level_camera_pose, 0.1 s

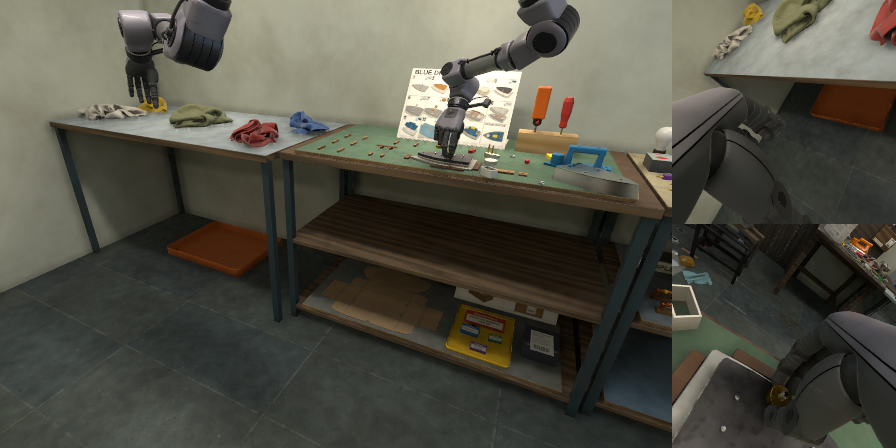R 369 307 1174, 0 100 0, -54 0 -84, 18, tips 15 30 124, 22 63 125, 5 64 125, -11 40 65, -27 38 58. L -545 156 1167, 0 100 0, 47 0 -88, 96, tips 15 12 123, 26 -105 124, 5 -106 125, -16 -106 122, -40 -102 103. Base. Camera 1141, 0 43 90, 100 -1 0
R592577543500600500446500416018t500500500i500500500m500500500r500500500l500500500 L364539542500600500547500412096t500500500i500500500m500500500r500500500l500500500 B500500500

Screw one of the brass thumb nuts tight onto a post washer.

R592577543500600500434500425003t501508498i500495499m500497499r500500497l500500498
